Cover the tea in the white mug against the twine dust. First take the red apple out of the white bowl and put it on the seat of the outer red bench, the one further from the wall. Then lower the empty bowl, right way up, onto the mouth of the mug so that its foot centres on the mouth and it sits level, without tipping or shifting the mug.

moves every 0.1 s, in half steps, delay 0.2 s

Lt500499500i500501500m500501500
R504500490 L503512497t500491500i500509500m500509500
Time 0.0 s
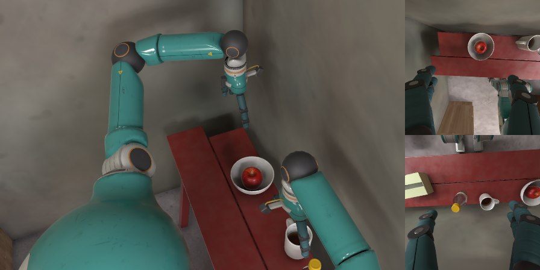C549 R532739381500600500469500595126t500425646i512574647m488574647e552691310 L503732478500600500532500405126t500575645i512426647m488426647e430686485

R509500473 L509530494t500488500i500512500m500512500
R516500453 L513556490t500489500i500511500m500511500
R523500437 L519580484t500491500i500511500m500511500
R527500427 L522596480t500493500i500511500m500511500
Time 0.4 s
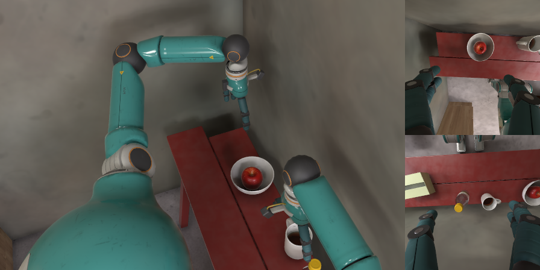C549 R533739375500600500469500595126t500425646i512574647m488574647e552691304 L505739477500600500532500405110t500564646i512437647m488437647e431688486

R527500422 L524602480t500494500i500504500m500504500
R527500421 L525604482t500494500i500504500m500504500
R527500422e490496416 L525604482t500501500i500503500m500503500
R525502428e486494422 L523604482499500498500t500489501i500514500m500514500
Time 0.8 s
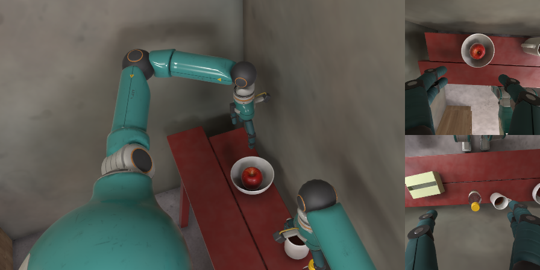C549 R539739359500600500469500595126t500425646i512574647m488574647e552692286 L510760472499600500532501405094t500556646i512445647m488445647e437698488

R522500435 L519602484t500498500i500502500m500502500
R519500450 L515594490t500493500i500505500m500505500
R514500464 L510582494t500502499i500495500m500495500
R507500480 L505562496t500502499
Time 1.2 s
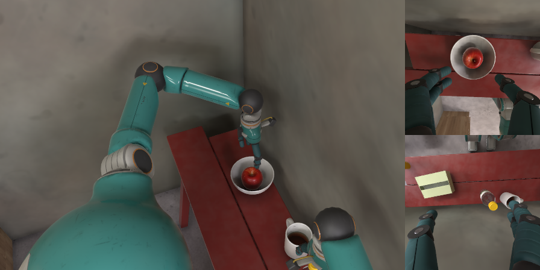C549 R544739345500600500469500595126t500425646i512574647m488574647e549692271 L514782469500600500532500405082t500551646i512452647m488452647e443710488

L501542497
R499500498 L500524500
L500510500
hold
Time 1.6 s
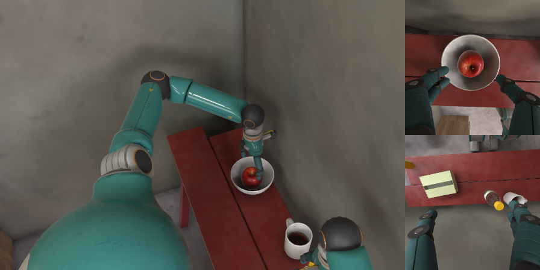C549 R544739342500600500469500595126t500425646i512574647m488574647e548692268 L515792468500600500532500405087t500553646i512449647m488449647e445716487

hold
L501514504t500497500i500503500m500503500e502502499
L501532508t500493500i500502500m500502500e504510499
L500546506t500497500e507520497
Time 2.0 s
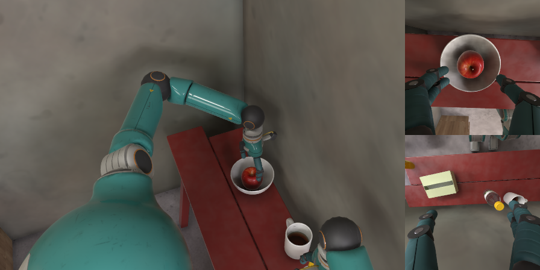C549 R544739342500600500469500595126t500425646i512574647m488574647e548691268 L515794469500600500532500405087t500553645i512449647m488449647e445716487

L500554504t500495500i500502500m500502500
L501548502t500491500i500507500m500507500
L500540500t500485499i500511500m500511500
L500530500t500504500i500499500m500499500
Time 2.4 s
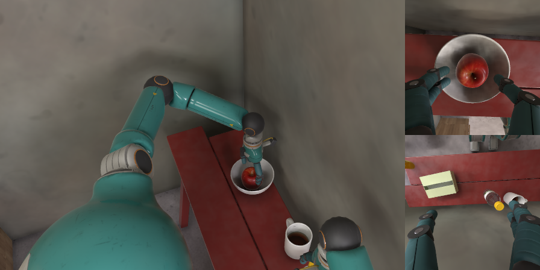C549 R544739342500600500469500595126t500425646i512574647m488574647e548692268 L515804470500600500532500405077t500546646i512452647m488452647e446721487

L500520500
L499512503t500512500m500494499
L500504500t500505500
Lt500501500
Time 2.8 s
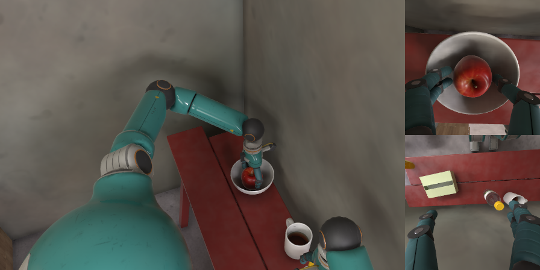C549 R544739342500600500469500595126t500425646i512574647m488574647e548692268 L515809470500600500532500405079t500549646i512453647m488452647e447724486

Lt500494500i500503499m500504500
Lt500486500i500511499m500513500
Lt500488500i500511500
Lt500491500i500505500m500505500
Lt500502500i500505500m500499500
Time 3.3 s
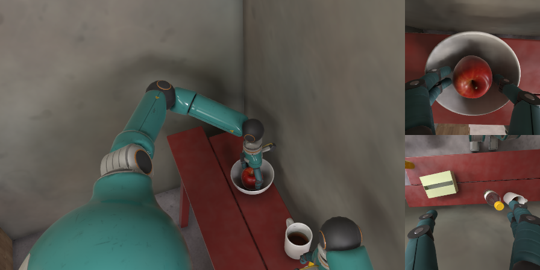C549 R544739342500600500469500595126t500425646i512574647m488574647e548692268 L515809470500600500532500405068t500543646i512457646m488458646e447724486

Lt500496499i500504500m500504500
Lt500489498i500508499m500510499
Lt500483498i500511499m500514499
Lt500484498
Lt500483497i500513498m500514498
hold
Lm500514498
hold
L500496500
L500482500
L500460500
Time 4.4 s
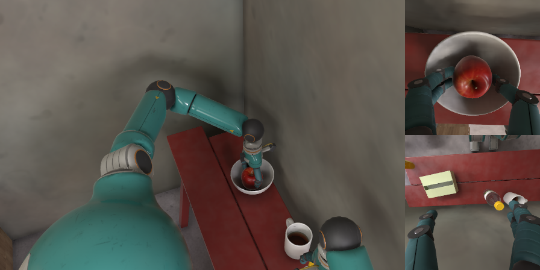C549 R544739342500600500469500595126t500425646i512574647m488574647e548692268 L515809470500600500532500405063t500541645i512462646m488459646e447724486

L495432498
L484414493
L457420485
L432440475
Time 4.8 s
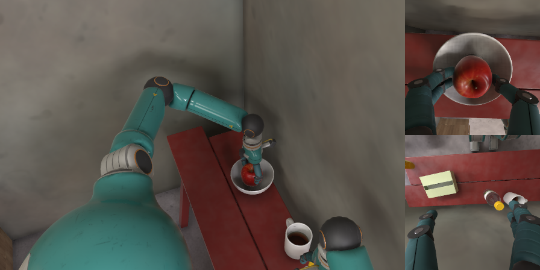C549 R544739342500600500469500595126t500425646i512574647m488574647e548692268 L514798469500600500532500405063t500541645i512462646m488459646e444716488

L414468467
L406490464
L401506462
L406520464
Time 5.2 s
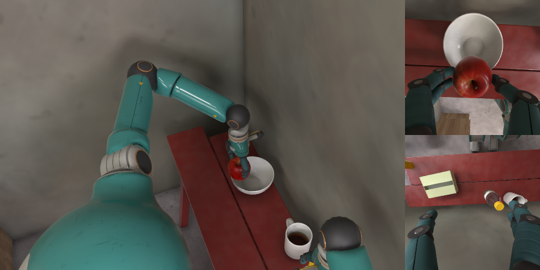C549 R544739342500600500469500595126t500425646i512574647m488574647e548692268 L499788464501600500532500405063t500541645i512462646m488459646e432700488

L426548471
L451572480
L474578489
L490572497
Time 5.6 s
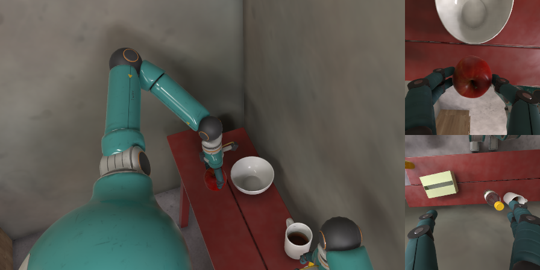C549 R544739342500600500469500595126t500425646i512574647m488574647e548692268 L481795457500600500532500405063t500541645i512462646m488459646e427695487

L500554500
L500538500
L500520500
L500510500e504504500
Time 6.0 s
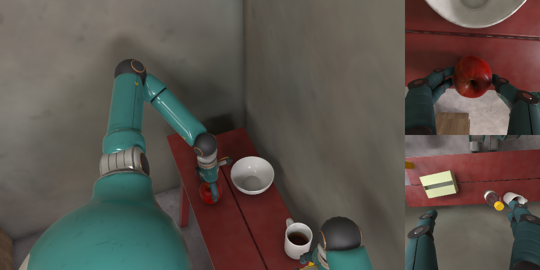C549 R544739342500600500469500595126t500425646i512574647m488574647e548692268 L479809456500600500532500405063t500541645i512462646m488459646e428706488

hold
hold
hold
hold
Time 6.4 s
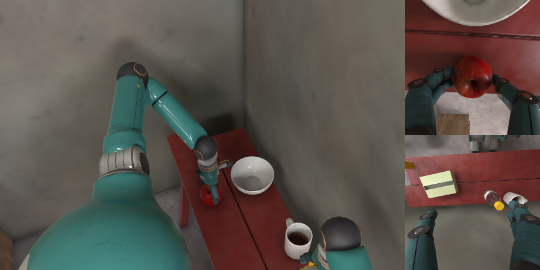C549 R544739342500600500469500595126t500425646i512574647m488574647e548691268 L479811456500600500531500405063t500541645i512462646m488460646e429707488

L500504500t500488500i500508500m500510500
Lt500506502i500492501m500491502
Lt500535497i500467500m500464497
Lt500554486i500442486m500448488
Lt500549483i500446482m500455486
Lt500531483m500472486
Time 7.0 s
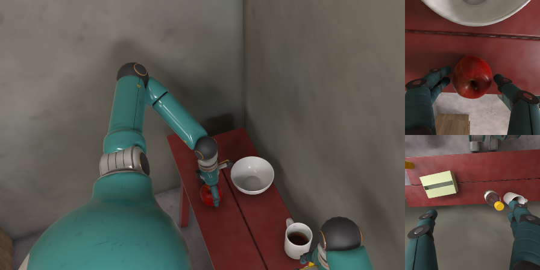C549 R544739342500600500469500595126t500425646i512574647m488574647e548692268 L479811456500600500531500405120t500569644i512433647m488431646e429707488

Lt500515489i500485489m500483489
Li500494495
Lt500506494
hold
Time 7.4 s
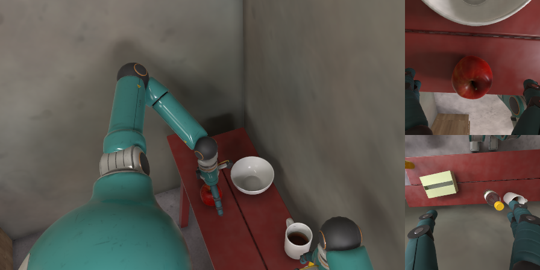C549 R544739342500600500469500595126t500425646i512574647m488574647e548691268 L479811456500600500532500405126t500600628i512399630m488399630e429707488

L500488500t500496503i500505503m500506503
L500470500t500495504
L508446503t500495504i500505503
L523426510t500495504i500506503m500505502
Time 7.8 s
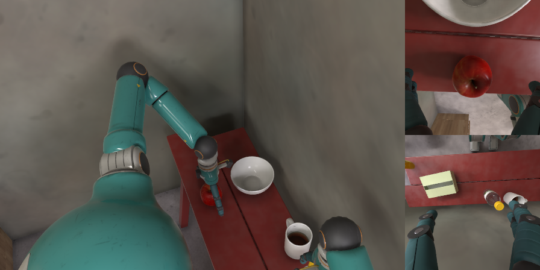C549 R544739342500600500469500595126t500425646i512574647m488574647e548691268 L479808456500600500532500405126t500599628i512402631m488402632e428705488

L550430519t500496503m500504502
L578456527t500501499i500501500m500501500
L595480533t500497502i500503502m500503502
L599494538t500499502i500500501m500501501
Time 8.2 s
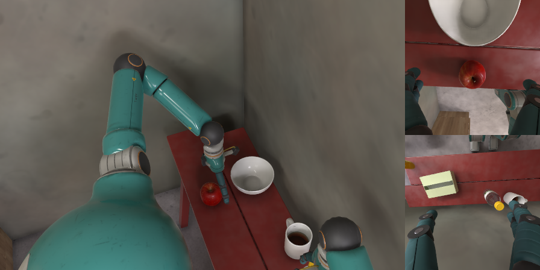C549 R544739342500600500469500595126t500425646i512574647m488574647e548691268 L489795460500600500532500405126t500595632i512407634m488407634e430700488

L593500534t500498501i500504502m500503502
L580504529t500494504i500507504m500507504e551550497
L561506523t500499500i500500499m500499499e543534496
L541510516t500501500
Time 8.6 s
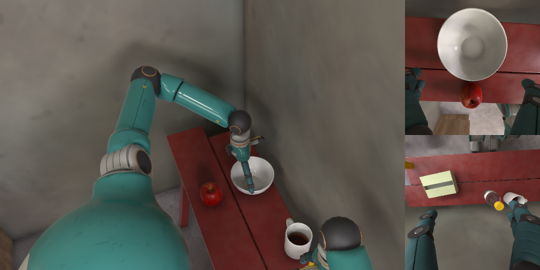C549 R544739342500600500469500595126t500425646i512574647m488574647e548691268 L509795467500600500532500405126t500592633i512411636m488410636e441713488

L523510508
Lm500498499
hold
hold
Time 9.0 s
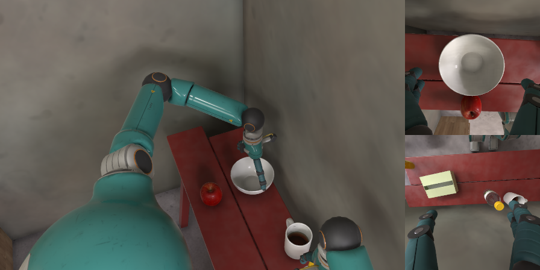C549 R544739342500600500469500595126t500425646i512574647m488574647e548692268 L515796469500600500532500405126t500593633i512409635m488408635e445717487

L500518500t500498501i500501501m500502501
L501534502t500492505i500506504m500507504
L501542502t500497502i500501501m500502501
L503540501500502500500t500491505i500507504m500507504
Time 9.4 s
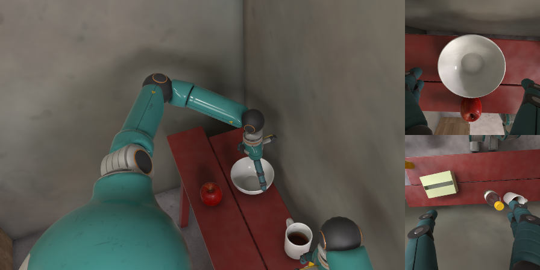C549 R544739342500600500469500595126t500425646i512574647m488574647e548692268 L515800469500600500532500405126t500591634i512410636m488410636e446719487

L503532501t500502500i500498500m500499500
L502522499t500497502i500503502m500503502
L500512500t500504498i500497499m500497499
Li500498499
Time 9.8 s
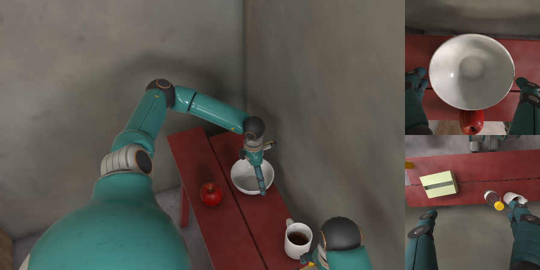C549 R544739342500600500469500595126t500425646i512574647m488574647e548692268 L515807469500600500531500405126t500588637i512412638m488412638e447723486

hold
Lt500497503i500504503m500504503
Lt500489507i500513508m500513508
Lt500487508i500513508m500513508
Lt500487507i500513507m500512507
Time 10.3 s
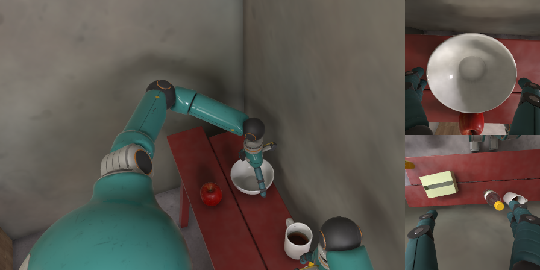C549 R544739342500600500469500595126t500425646i512574647m488574647e548692268 L515808469500600500531500405126t500588637i512413639m488413638e447724486

Lt500495502i500503501m500504501
Lt500480507i500514505m500514505
Lt500465509i500525507m500525507
Lt500461510i500528508m500529508
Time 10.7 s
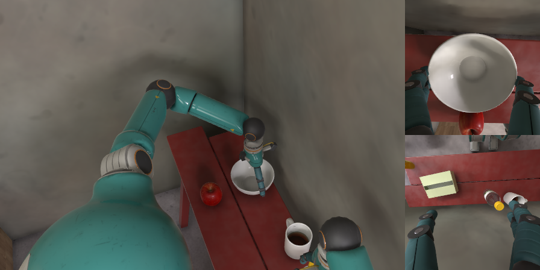C549 R544739342500600500469500595126t500425646i512574647m488574647e548692268 L515807469500600500531500405126t500582641i512420643m488419642e447724486

Lt500461509i500530508m500530508
Lm500530509
hold
hold
hold
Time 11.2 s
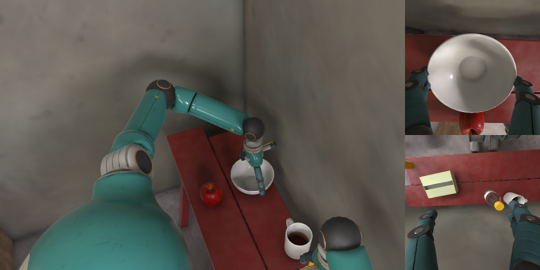C549 R544739342500600500469500595126t500425646i512574647m488574647e548692268 L515807469500600500531500405126t500580642i512420643m488419642e447723486

L502488493
L507472486
L513446478
L516426470
L520412464
L521410455
